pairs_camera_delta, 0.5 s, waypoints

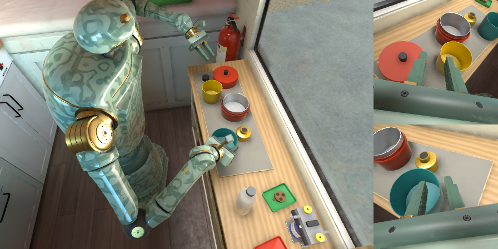R 179 81 886, 62 -15 77, 68 59 -44, 30. L 111 -338 1108, 62 78 8, -70 60 -40, 30. Base. Camera 901, -3 -57 -82

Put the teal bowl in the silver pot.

R: position x=+16 y=+10 z=+34 rotation rx=+0.1 ry=+0.2 rz=+0.5 | L: position x=+0 y=+0 z=+0 | base forward=+0 left=+0 turn_left=+0.0
